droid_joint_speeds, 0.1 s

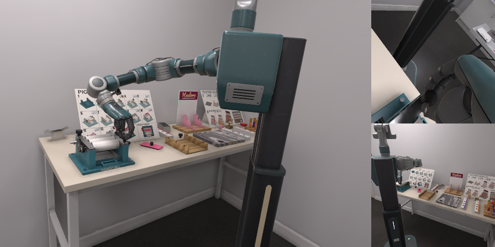R joints 80 29 -100 77 123 -95 -116, 454 -81 926, -12 -1 -99, -95 30 11, 18, tips 15 30 124, 23 63 125, 6 64 125, -10 43 56, -22 42 51. Torso joints 754. Base. Camera 128 768 1213, 9 -97 -24, -99 -12 9

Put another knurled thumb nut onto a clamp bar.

[-0.10, 0.46, 0.14, 0.41, 0.04, 0.77, 1.16, 0.96, 0.000, 0.000, 0.000, 0.000, 0.000, 0.000, 0.000, 0.000, 0.000, 0.000, 0.000, 0.000, 0.000, 0.000, 0.000, 0.000, 0.000, 0.000, 0.00]
